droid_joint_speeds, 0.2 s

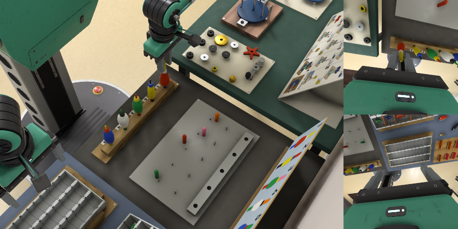R joints 114 69 -89 119 -71 105 -127, 452 -344 1063, 0 0 -100, 0 -100 0, 110. L joints 92 42 -92 135 90 -88 93, 386 132 893, 0 0 -100, 0 -100 0, 23. Torso joints 542. Base. Camera 858 -423 1797, -33 41 -85, 79 61 -2

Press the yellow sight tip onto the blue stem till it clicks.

[0.00, 0.00, 0.00, 0.00, 0.00, 0.00, 0.00, 0.00, 0.00, 0.00, 0.00, 0.00, 0.00, 0.00, 0.00, 0.79, 0.002, 0.000, 0.000, 0.00]
